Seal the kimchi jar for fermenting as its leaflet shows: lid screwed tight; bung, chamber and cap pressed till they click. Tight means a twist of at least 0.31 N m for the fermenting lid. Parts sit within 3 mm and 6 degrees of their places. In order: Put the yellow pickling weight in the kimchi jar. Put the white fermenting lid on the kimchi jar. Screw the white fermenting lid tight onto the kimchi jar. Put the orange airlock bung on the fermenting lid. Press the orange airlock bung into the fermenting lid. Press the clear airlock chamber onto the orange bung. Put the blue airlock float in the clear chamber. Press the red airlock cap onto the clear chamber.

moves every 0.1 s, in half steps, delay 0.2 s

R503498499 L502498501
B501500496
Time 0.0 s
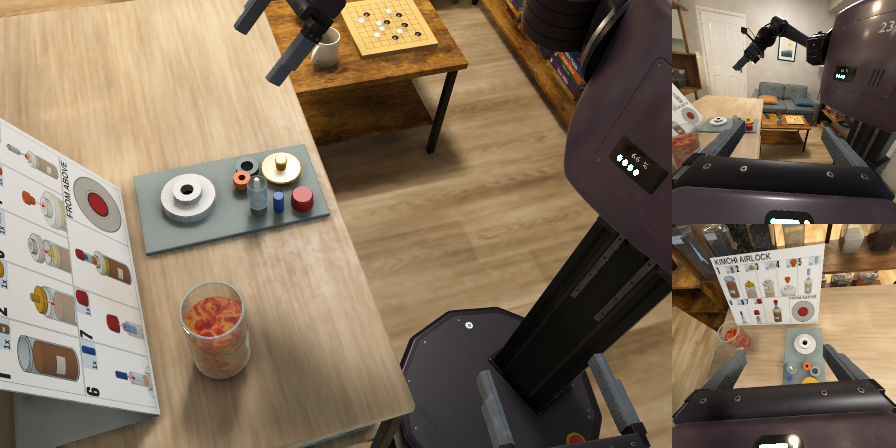C556 R482633407441573466457508590110e579591479 L562642306483507598599497517110e655618242

B502501485
L503500499 B504502471
B507503457
B509504446
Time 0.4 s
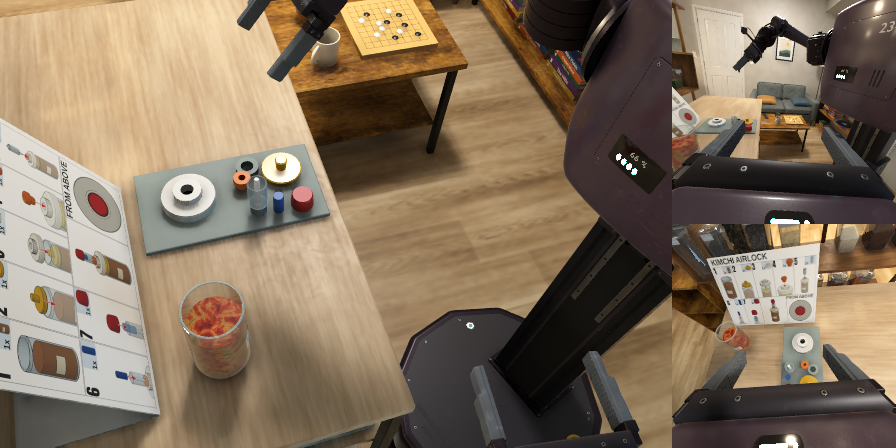C556 R484633412440573468461508592110e583591480 L559642308488507599599497512110e649618240

R502500501 B510505437
B510505432
B511505429
B511505430
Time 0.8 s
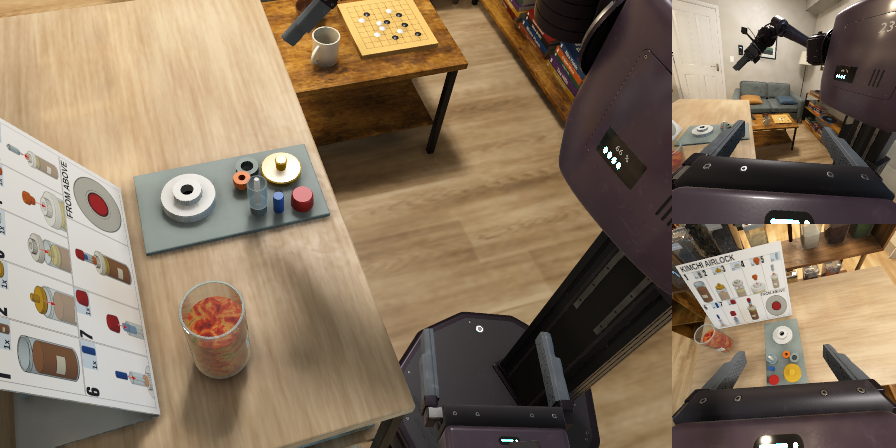C556 R491633434435573480479508598110e602591482 L545642317507507600600497493110e621618234

L503498502 B510504434
B509503441
B508503450
B506503462
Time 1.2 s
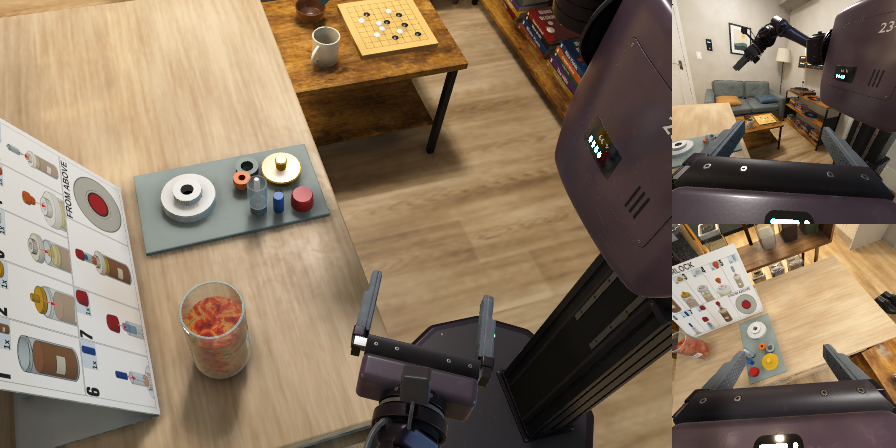C556 R504633456432573494500508600110e623591480 L534642330527507596596497473110e591618233

B503502475
B501501489
hold
hold
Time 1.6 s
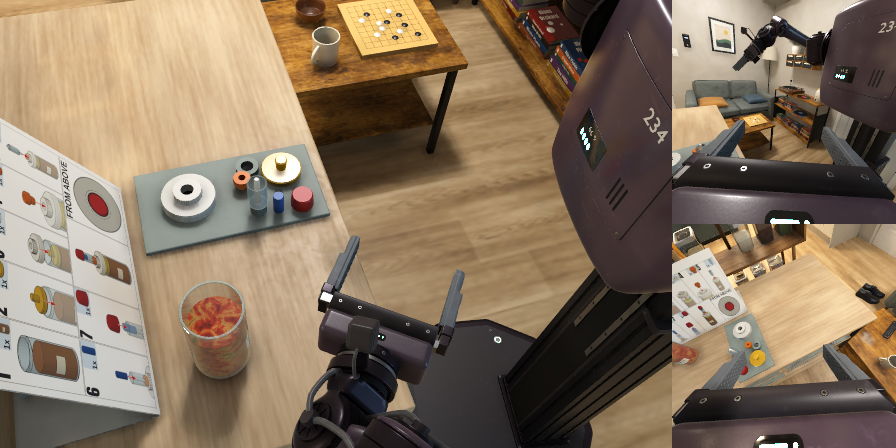C556 R511633464432573499508508599110e632591478 L530642337535507593594497465110e579618235

hold
hold
hold
hold
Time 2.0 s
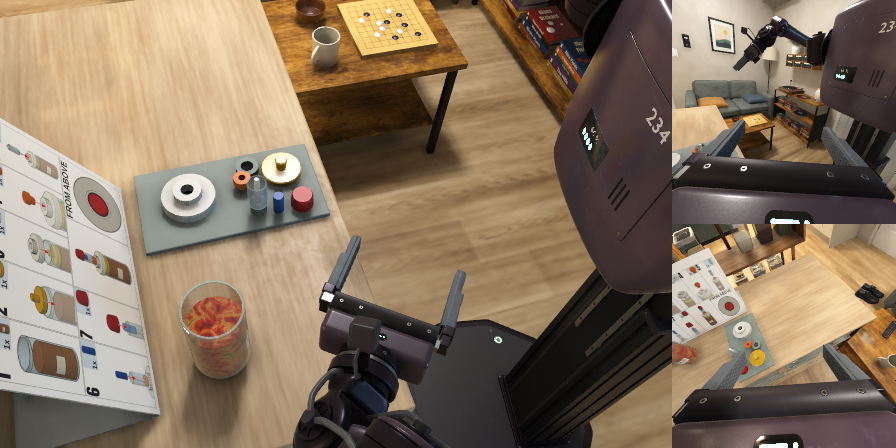C556 R511633464432573499508508599110e631591478 L530642336535507593594497465110e579618235

hold
R499518487500498500460 L492512497500492500500
R490542475502496501460 L480528497499482502500
R483562463503496499460 L467542496496474502500
R479574454503494499500 L459552493496468502500
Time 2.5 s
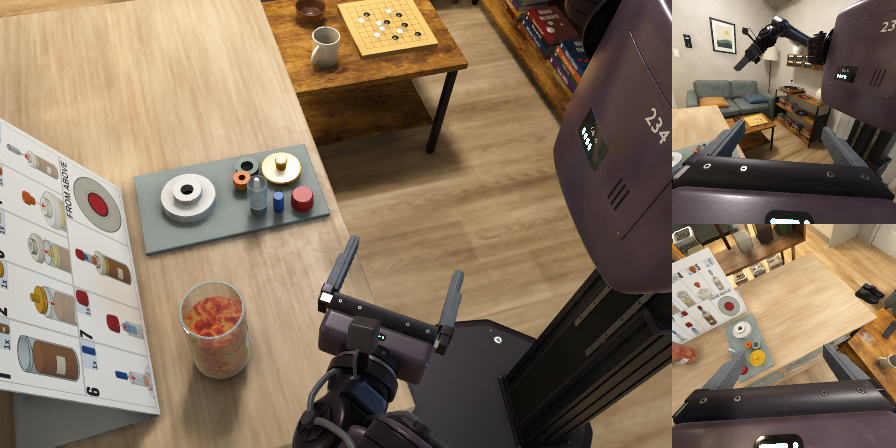C556 R510636462432573499507508599110e630591479 L528644336531507595595497469110e581619234

R477582450504492500460 L455558493497464501500
R479582451504492500460 L457558494497464501500
R479582451503494499500 L458558492494464501500
R479582451502494501500e423520525 L456558491494464501500
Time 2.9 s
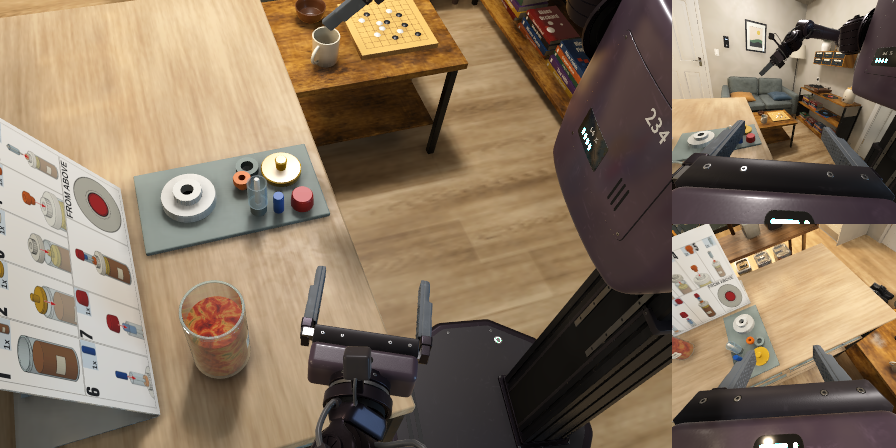C556 R505654452433574497502505600067e618591484 L519656335507510599600498493110e586623234

R479584451502492501500e421528521 L454556490497464501500
R479584451503492499500 L456556491496464500500
R479582451503494499500 L457558490496462500500
R479582451504494500500 L455558489496462500500
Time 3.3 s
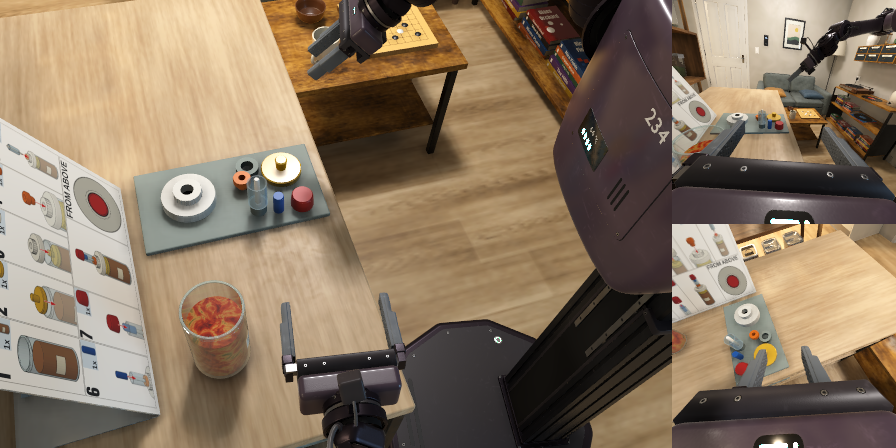C556 R499673441433574495496504600049e600596489 L508669333480513597598498521110e589628234

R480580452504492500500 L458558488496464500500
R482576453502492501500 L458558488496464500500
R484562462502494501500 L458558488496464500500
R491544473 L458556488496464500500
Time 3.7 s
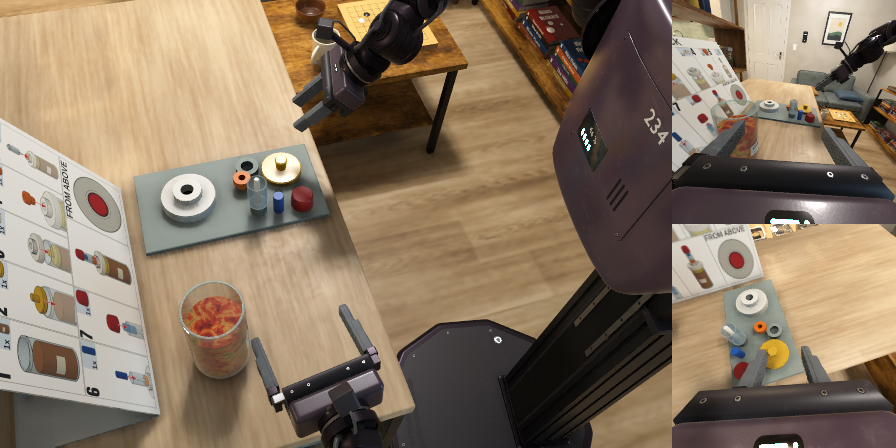C556 R494692430434574493491501600049e582605489 L498682331453517587588499547110e590635237

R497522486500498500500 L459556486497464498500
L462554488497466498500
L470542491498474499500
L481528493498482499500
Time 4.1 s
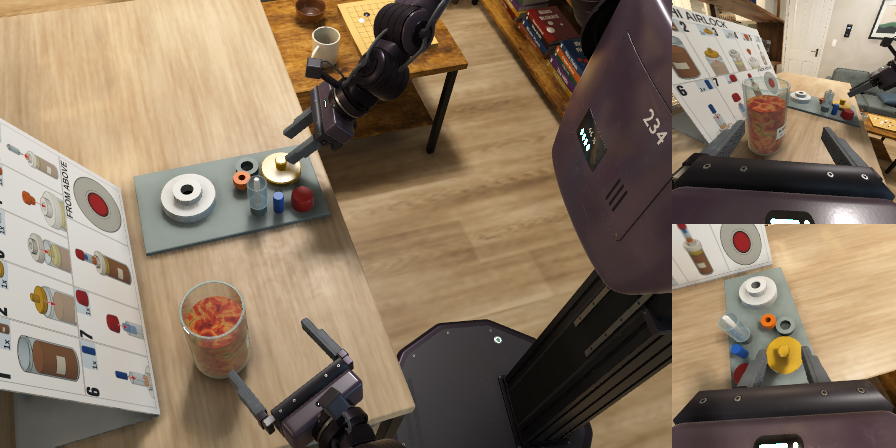C556 R492700425434574492489500599049e576609488 L488696328432520571572500570110e590644242

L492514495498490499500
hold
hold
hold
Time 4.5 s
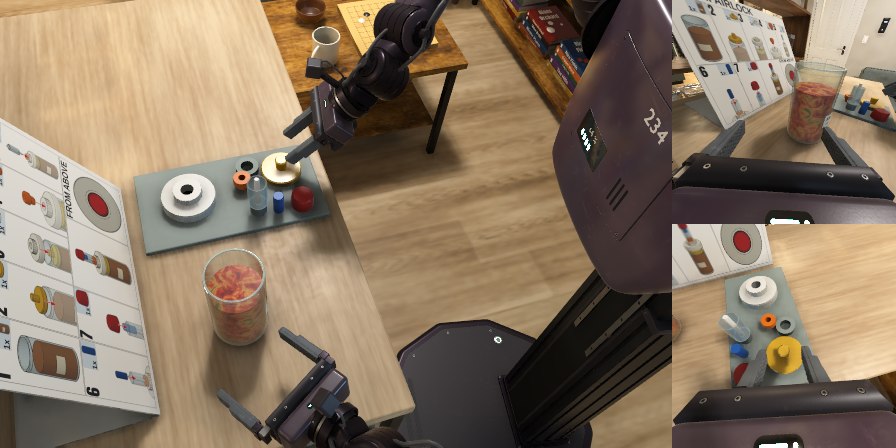C556 R492700426434574492489500599049e576609488 L484701327424521562563500578110e589648245

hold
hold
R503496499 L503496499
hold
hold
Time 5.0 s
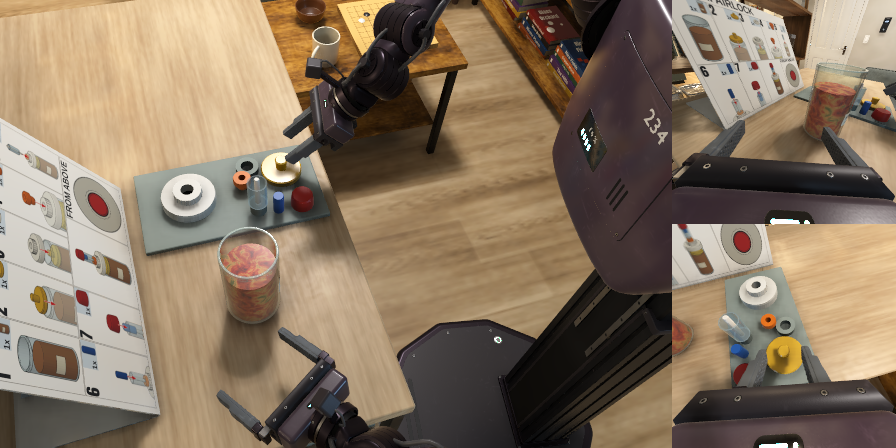C556 R492700426434574492489500599049e576609488 L484701327424521562563500577110e589647245

L503498499
hold
R501500498 L504498505
R499506497 L510500530500506500500
R497512498 L516500557500514500500
R494516499 L518498570500516500500
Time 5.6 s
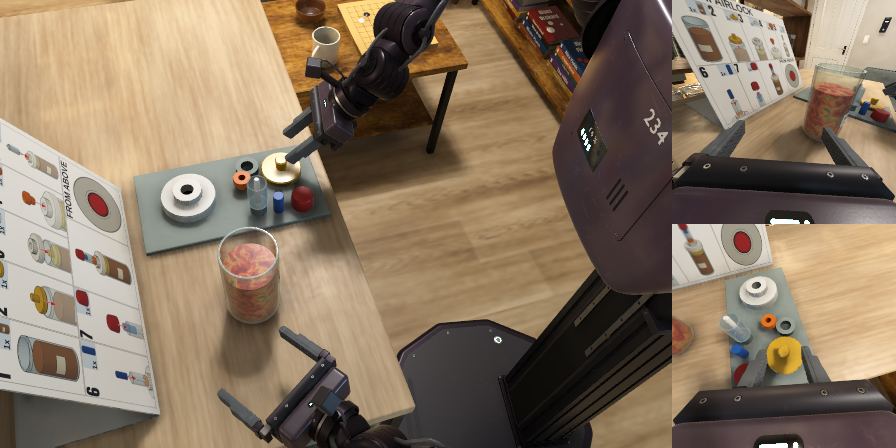C556 R492700425434574492489500599049e576609488 L485701330426521563565500576110e589648245

R494516499 L519500575500516500500
R494516499 L514500575502516501500
R493514496 L508502571500514500500
R493514496 L487508563500508500500
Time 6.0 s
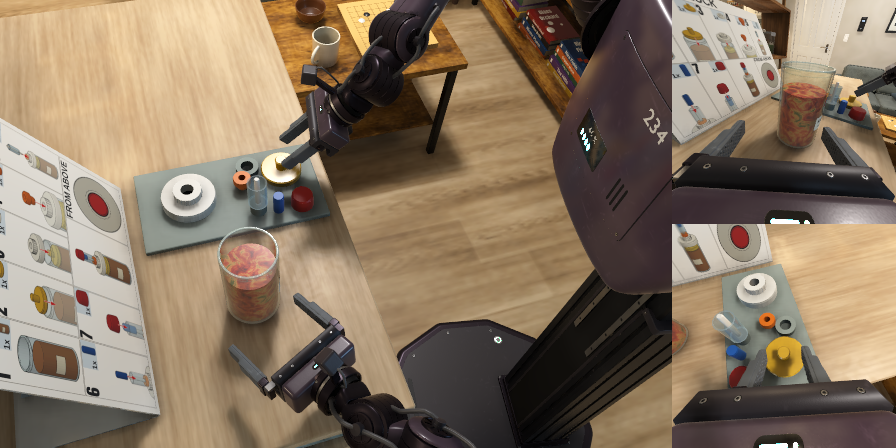C556 R490704425434574492489500599049e573612487 L488701347434521572574500568110e584652250

R495514497 L466512554
R495514497 L461512547
R496512500500500500464 L468510539500500500466
R499508497 L481504523
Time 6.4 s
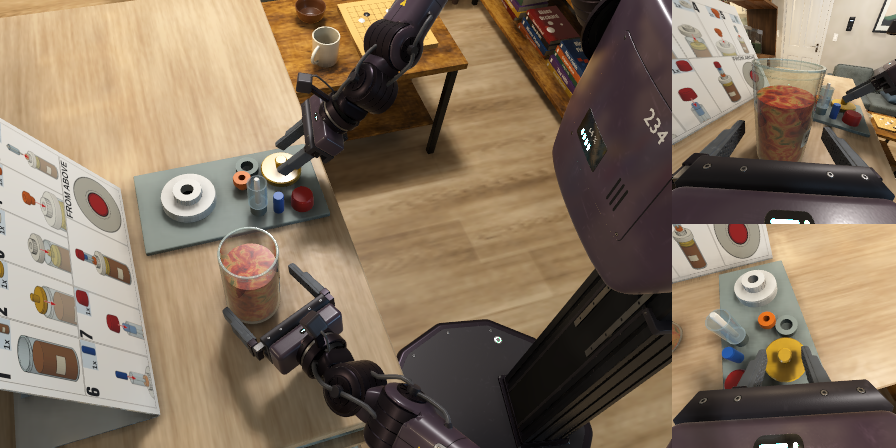C556 R488708425434574492489500599049e571614486 L482704359437521574576500565110e576657259

R499502497 L495500508
R501500498
hold
hold
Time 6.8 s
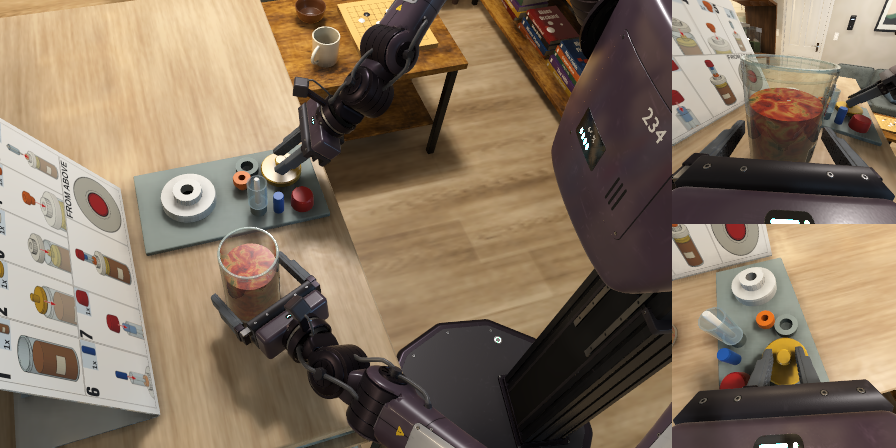C556 R487709425434574492488500599021e570615486 L479704363437521574576500565101e574658263

hold
hold
R503498499500500500490
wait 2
R503472499
R502444497
